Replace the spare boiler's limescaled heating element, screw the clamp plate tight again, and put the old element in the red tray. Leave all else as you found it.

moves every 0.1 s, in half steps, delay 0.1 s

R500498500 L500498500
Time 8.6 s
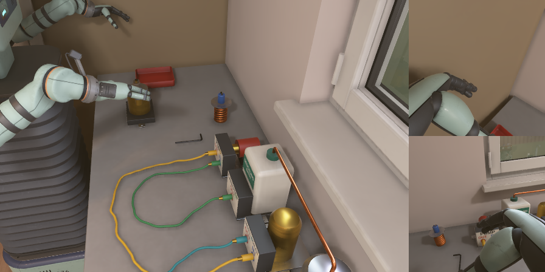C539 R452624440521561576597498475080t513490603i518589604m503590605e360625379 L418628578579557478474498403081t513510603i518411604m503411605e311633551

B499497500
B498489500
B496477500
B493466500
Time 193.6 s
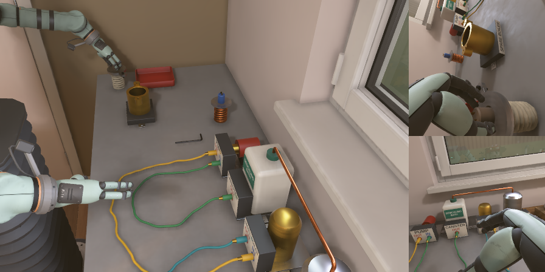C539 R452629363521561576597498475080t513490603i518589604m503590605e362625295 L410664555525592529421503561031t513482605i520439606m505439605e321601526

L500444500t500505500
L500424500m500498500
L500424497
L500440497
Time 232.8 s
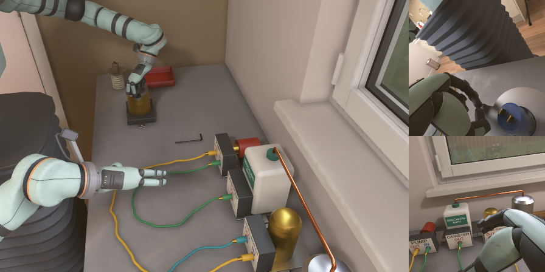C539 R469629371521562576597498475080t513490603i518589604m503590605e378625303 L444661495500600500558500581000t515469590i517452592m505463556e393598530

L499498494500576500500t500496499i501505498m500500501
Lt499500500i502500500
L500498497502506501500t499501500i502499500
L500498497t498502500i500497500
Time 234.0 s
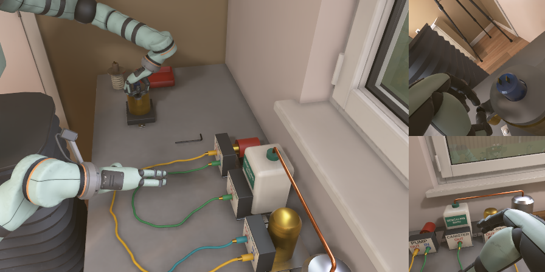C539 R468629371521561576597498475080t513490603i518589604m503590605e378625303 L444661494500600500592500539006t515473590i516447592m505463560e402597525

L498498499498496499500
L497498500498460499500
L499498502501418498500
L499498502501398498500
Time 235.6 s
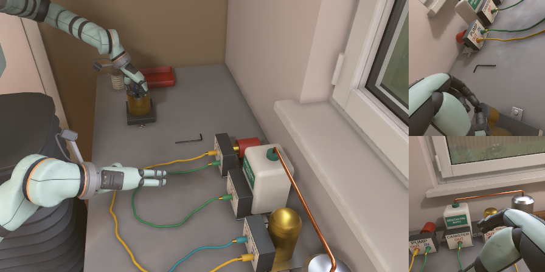C539 R468629371521561576597498475080t513490603i518589604m503590605e378625303 L443662495498600500403498524005t514473591i515448592m506463562e359604536

L499496502501390498500
L498498499503392500500
L498496499503392500500
L498496499503392500500
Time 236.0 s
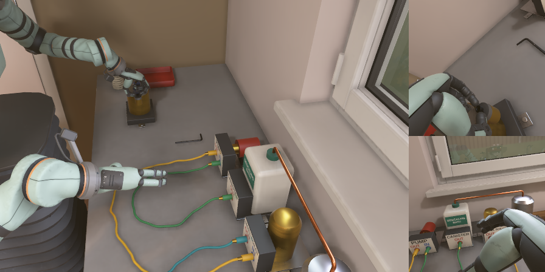C539 R468629371521562576597498475080t513490603i518589604m503590605e378625303 L443662495499600498416498446005t514473591i515447591m506463562e358626518

L498496496504398501500t500498500i500502500
L496498495504434501500t500496500i500504501
L496498495504474501500i500504501
L497498500t501496500i501505500
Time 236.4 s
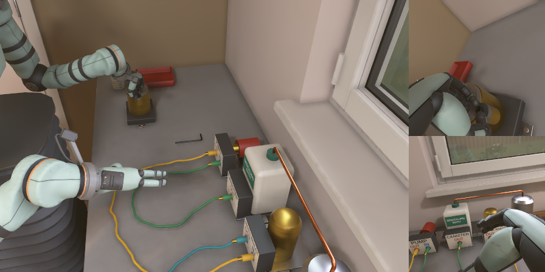C539 R469629371521561576597498475080t513490603i518589604m503590605e378625303 L443661495500600499469499405003t514471591i515449592m506463562e366641487

Li500500499
Lt501500499i501503498
Lt501494495i502508495m500500498
Lt501488492i502514492m500500497
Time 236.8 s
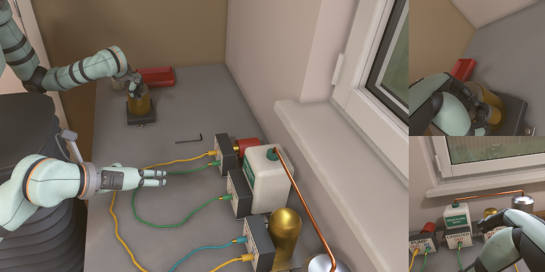C539 R468629371521561576597498475080t513490603i518589604m503590605e378625303 L443661495500600500471500404000t515470591i515450592m506463562e366641486

Lt501487492i502514491
Li501515491m500500497
Lt502487492
Lm500500497
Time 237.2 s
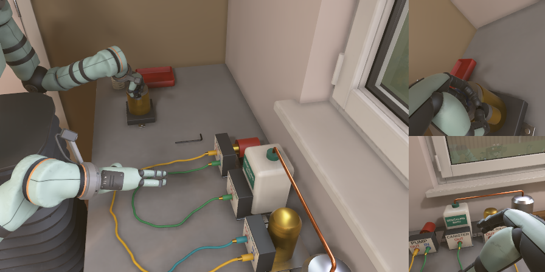C539 R468629371521561576597498475080t513490603i518589604m503590605e378625303 L443662495500600500471500404000t514469590i517451592m506463559e366641486

hold
L497498500500506500500
L499498502500544500500m500500498
L499498502500590500500e458444655
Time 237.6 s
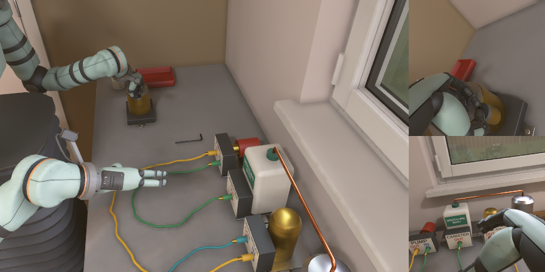C539 R469629371521561576597498475080t513490603i518589604m503590605e378625303 L443661495500600500469500405000t514469590i516451592m506463556e366641487

L499498502499614502500
L499498502499618502500m500499498
L500498500499620502500
L498500499499620502500
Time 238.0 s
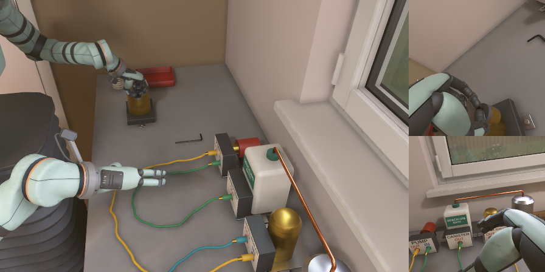C539 R468629371521561576597498475080t513490603i518589604m503590605e378625303 L443661495500600501412500453000t514469590i516451592m506463554e358624520

L498500499497616500500
L498498499497614500500
L498498499499608502500
L500498503500602500500
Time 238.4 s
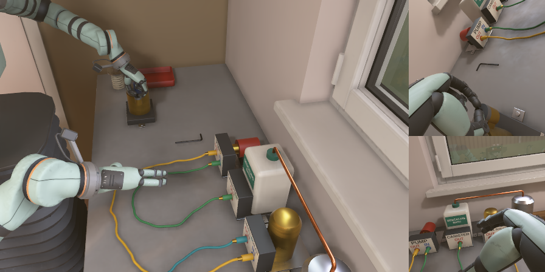C539 R468629371521561576597498475080t513490603i518589604m503590605e378625303 L444662495499600500408499539000t513469589i516451592m506462553e361598539

L502498504500606500500
L502498501498614499500t504487493
L501498498498618499500
L501498498498618499500
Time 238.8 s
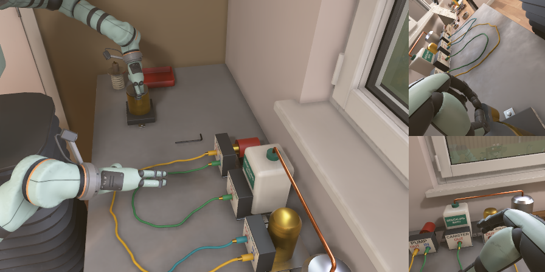C539 R468629371521561576597498475080t513490603i518589604m503590605e378625303 L444662495499600501464499593000t514469589i516451592m506462553e374593540

L500498497500618500500
L498498496500620500500
L498498496500620500500
L498498496502620501500
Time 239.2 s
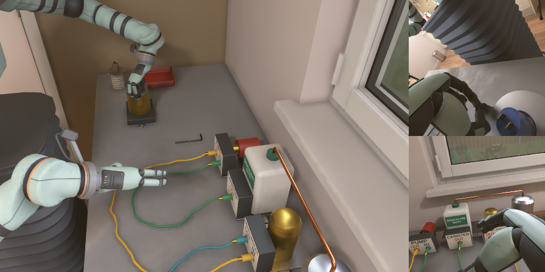C539 R469629371521562576597498475080t513490603i518589604m503590605e378625303 L444662495501600500550500587000t515469590i516452592m506462553e392596532

L497498498503594500500t501492497i501508496
L498498499501546498500t499500500i500499500
L498498499500512500500t500501500
Lt499502500i499498500
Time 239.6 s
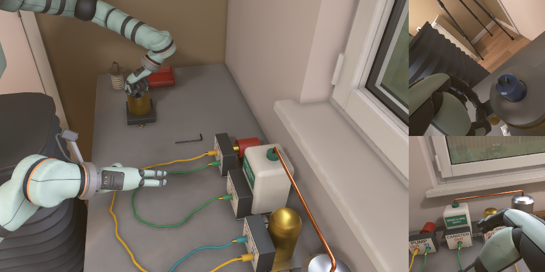C539 R469629371521561576597498475080t513490603i518589604m503590605e378625303 L444662494501600500592499539000t516470590i517452592m506462553e402595526

Lt500502500i500497500
Lt500503500i500497500
hold
Lt500501500i499498500m500501504
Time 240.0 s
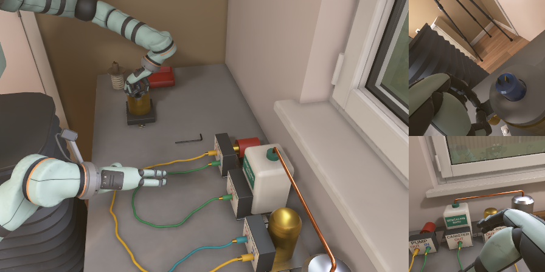C539 R468629371521561576597498475080t513490603i518589604m503590605e378625303 L444662494500600500592500539004t515472590i516449592m506462553e403596526

Lm500500505
Lm500500505
Li499500499m500500505
Lt499500500m500501504
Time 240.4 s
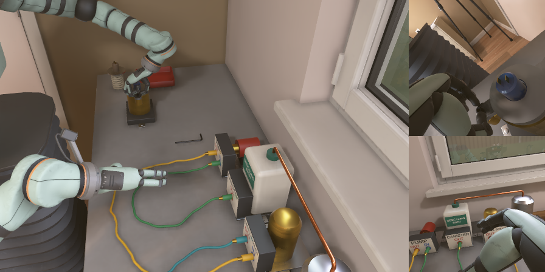C539 R468629371521561576597498475080t513490603i518589604m503590605e378625303 L444662494500600500592500539006t515474590i515447592m506463557e403596526

Lm500501503
L498498499500476500500
L498498499500434500500
L499496502500404500500
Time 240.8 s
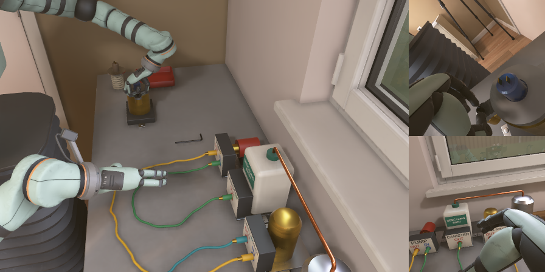C539 R469629371521561576597498475080t513490603i518589604m503590605e378625303 L444662494500600500589500545006t514474590i515447591m506464562e402596526

L499496504500394500500
L499498504500394500500
L498498503500394500500
L499498502500392497500e420486535
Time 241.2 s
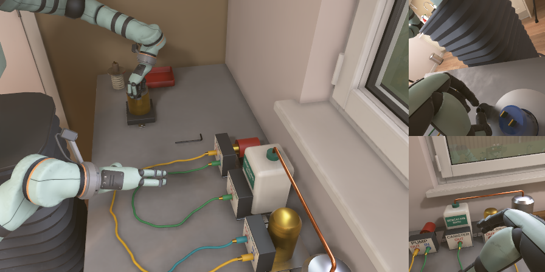C539 R468629371521561576597498475080t513490603i518589604m503590605e378625303 L444662495500600501534500594006t514474590i515447591m506464562e389596534

L499496502500392497500
L498496503498394499500
L496498502501394498500
L496498499501396498500e450492511
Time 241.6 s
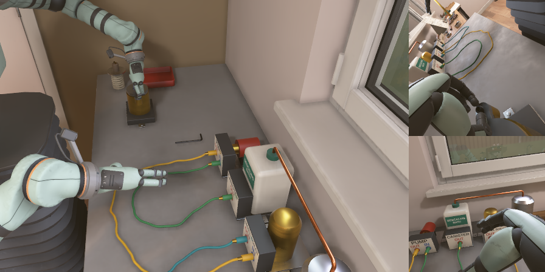C539 R468629371521561576597498475080t513490603i518589604m503590605e378625303 L444662495499600501456499590006t514474590i515447591m506464562e373592540

L496496495497402498500e443538493
L496496495497402498500
L497498500501396498500
L499496502502392497500
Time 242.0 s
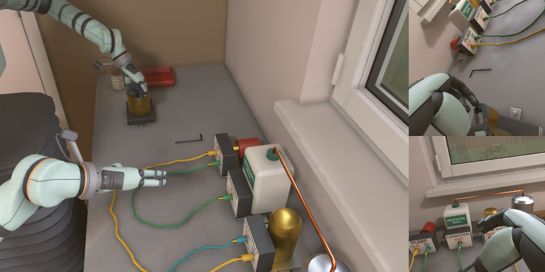C539 R468629371521561576597498475080t513490603i518589604m503590605e378625303 L443662495498600499406498535006t514474590i515447591m506464562e362597539

L499494502502392497500
L497496500504392498500
L497498498503392500500
L500496497503392500500
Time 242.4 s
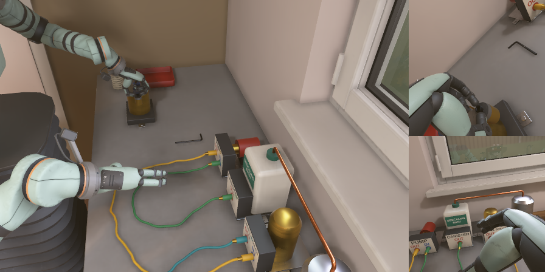C539 R468629371521561576597498475080t513490603i518589604m503590605e378625303 L443662495499600498406499466006t514474590i515447591m506464562e358620525

L500496497504392501500
L497498498504410501500t500496500i500504500
L495498496503450502500
Lt500496500i500505500
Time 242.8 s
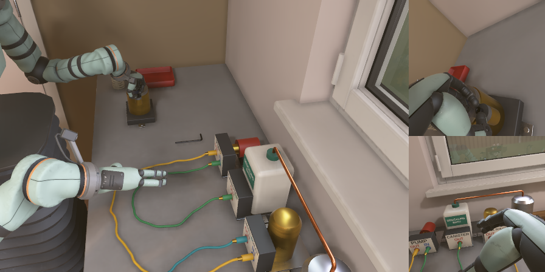C539 R468629371521561576597498475080t513490603i518589604m503590605e378625303 L443662495500600499464499407004t514473590i515448592m506464562e365639493

Li500501500
Lt500498500
Lt500500499i500502499
Lt501495496i502508496m500500499
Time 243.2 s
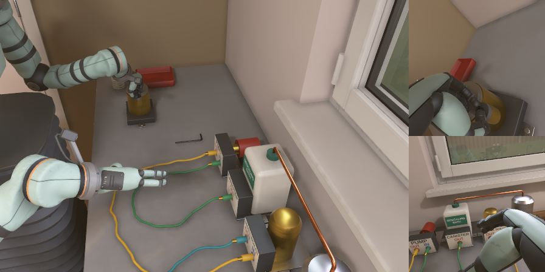C539 R468629371521561576597498475080t513490603i518589604m503590605e378625303 L443662495500600500471499404000t514469591i515451592m506464562e367640489

Lt502489493i503513492m500500497
Lt502489494i503513492
Lt502488493i503514492m500500497
Lt502487493m500500497
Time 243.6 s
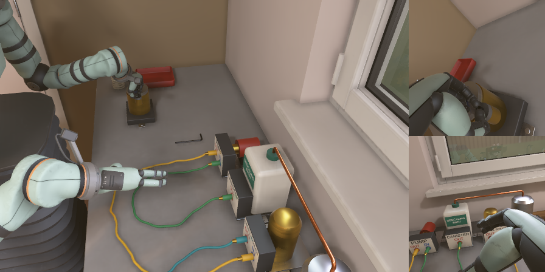C539 R468629371521561576597498475080t513490603i518589604m503590605e378625303 L443662495499600500471500404000t515469589i515451591m506464559e367640489

Li503515491
Lm500500497
L498498499500518500500
L500498500498564499500
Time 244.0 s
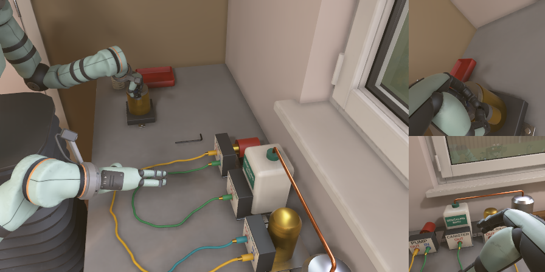C539 R468629371521561576597498475080t513490603i518589604m503590605e378625303 L443662495499600500469500405000t515469590i516452592m506464556e367640489

L500500500498602499500m500499498e462418678
L499500502500618500500
L499500502499620502500
L498500499499620502500
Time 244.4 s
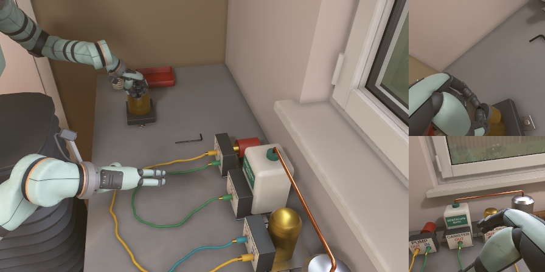C539 R468628371521561576597498475080t513490603i518589604m503590605e378625303 L443662495500600500413500451000t515469590i516452592m506463553e360625519

L500500497499618502500
L498500496499616502500
L497500498497612500500e553386546
L499498502498602499500
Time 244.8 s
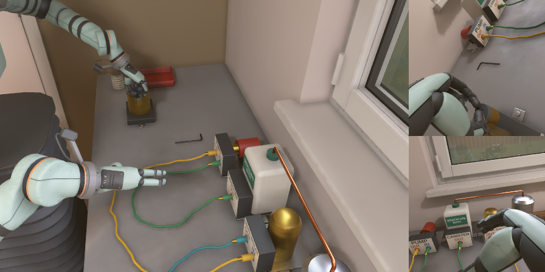C539 R468629371521562576597498475080t513490603i518589604m503590605e378625303 L444662495499600500407499537000t513469590i516451592m506463553e361599539

L502496504501594498500t504486492
L502496504501600498500
L503496502498612499500
L503496500497618500500
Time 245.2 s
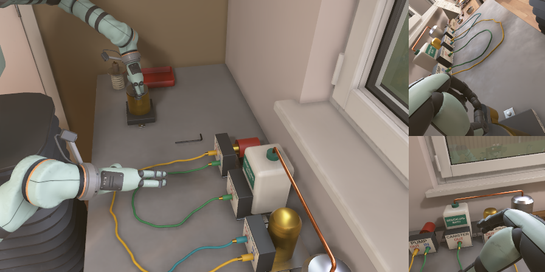C539 R468629371521561576597498475080t513490603i518589604m503590605e378625303 L443662495499600501458499591000t513469590i516453592m506463553e373588541

L504496498497618500500
L502496497500620500500
L501496496501620498500
L501496496500620500500
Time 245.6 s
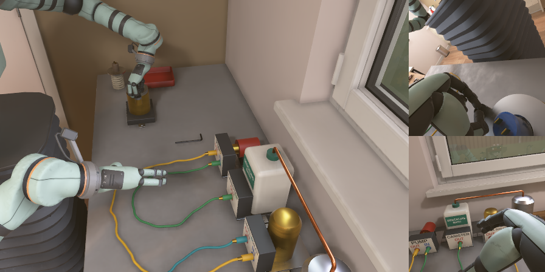C539 R468629371521562576597498475080t513490603i518589604m503590605e378625303 L443662495500600500545500590000t513469590i516453592m506463553e389593535

L501496496500618500500t504487492i502513492
L501496496500584500500t502494497i501506497
L502496494502536501500t499500500i500499500
Lt500501500
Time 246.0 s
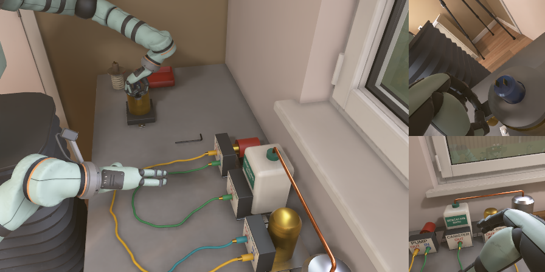C539 R469629371521561576597498475080t513490603i518589604m503590605e378625303 L444662495500600500592500540000t514470590i517453592m506463553e403594526

Lt499502500i499498500
L500498497t500503500i500498500
Lt500503500i500497500
hold
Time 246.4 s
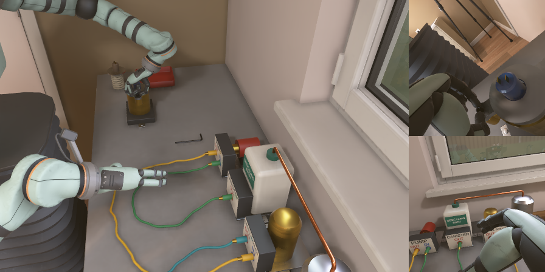C539 R468629371521561576597498475080t513490603i518589604m503590605e378625303 L444662494500600500592500539003t513472590i516450592m506463553e404594526

Lt500501500m500500501
Li499499500m500501504
Lt501500500m500501506
Lm500501506
Lm500500505
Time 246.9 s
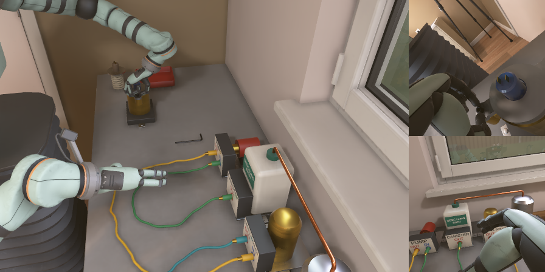C539 R468629371521561576597498475080t513490603i518589604m503590605e378625303 L444662494500600500592500539005t513473590i515448592m506464557e404594525

hold
hold
L497498500498456499500
L497498500500410497500
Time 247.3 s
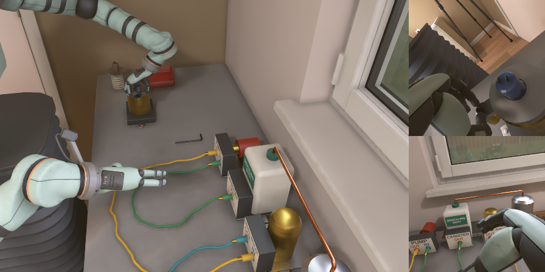C539 R468629371521561576597498475080t513490603i518589604m503590605e378625303 L444662494500600500592500539005t514473590i515448592m506464562e404594526

L498496503501394498500
L499498504500394500500
L499498504498394499500e426492540
L499496502498392499500
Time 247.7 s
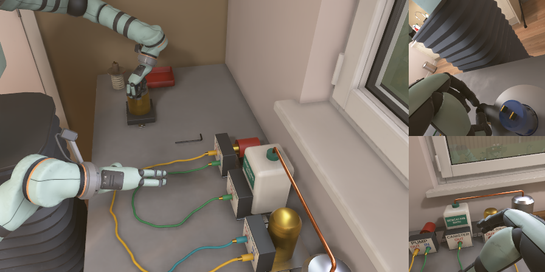C539 R468629371521561576597498475080t513490603i518589604m503590605e378625303 L444662494500600501544499590005t514473590i515448592m506464562e391594533

L499496502500392500500
L499496504501392498500
L498498503500396497500
L497498500500402497500
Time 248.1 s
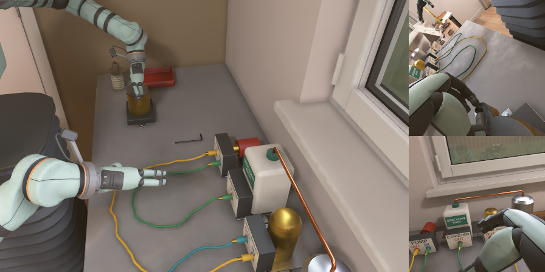C539 R468629371521561576597498475080t513490603i518589604m503590605e378625303 L444662495499600502465498594005t514473590i515448592m506464562e376590540

L497496498498408499500e458500506
L496496495498410499500e448542494
L497498498500408497500
L497496500502400497500
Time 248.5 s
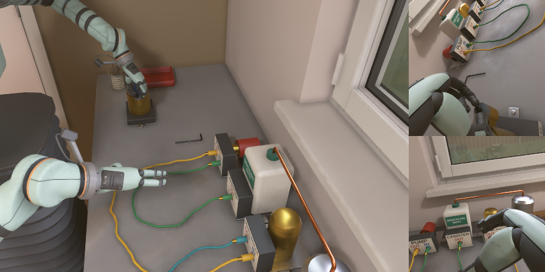C539 R468629371521561576597498475080t513490603i518589604m503590605e378625303 L443662495498600500413498548005t514473590i515448592m506464562e366591542

L499496502502394497500
L499496502502392497500
L499496502503392500500
L498496499503392500500
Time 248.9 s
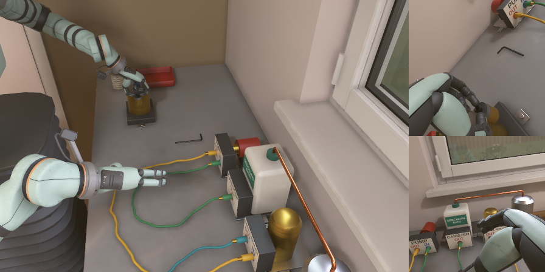C539 R468629371521561576597498475080t513490603i518589604m503590605e378625303 L443662495499600499404499473005t514473590i515448592m506464562e360611532

L497498498503392500500
L497498498503394500500
L497498498503414502500t500496500i500505500
L495498496503456502500
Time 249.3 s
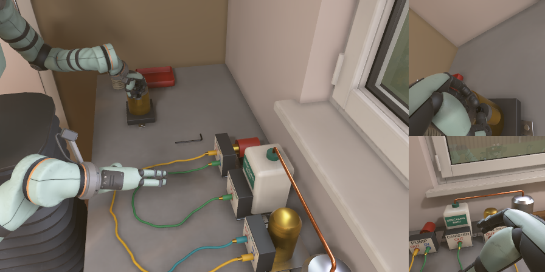C539 R468629371521562576597498475080t513490603i518589604m503590605e378626303 L443662495501600498453499412005t514473590i515448592m506464562e365635504

Lt500496500i500506499
L497500500502498501500t500497500i500501499
Lt501501499i501503498
Lt501495496i502508495m500500499
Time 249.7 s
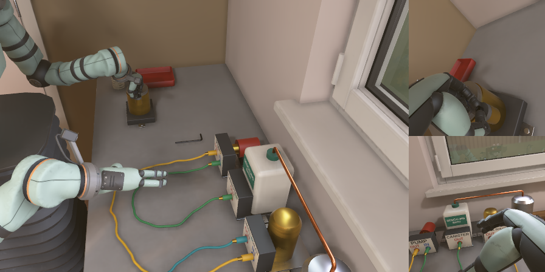C539 R469629371521561576597498475080t513490603i518589604m503590605e378625303 L443662495500600499471499404000t514470591i515451593m506464562e367639493

Lt502489493i503513492m500500497
Lt502487493i503515491
Lm500500497
Lm500500497
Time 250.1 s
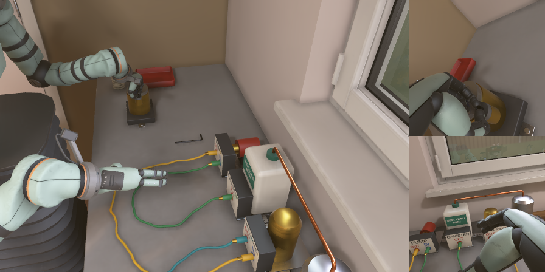C539 R468629371521561576597498475080t513490603i518589604m503590605e378625303 L443662495500600500471500404000t515469589i515452592m506464559e367639493

hold
Lm500500497
hold
L498498499500524500500
L500498500500570500500m500499498
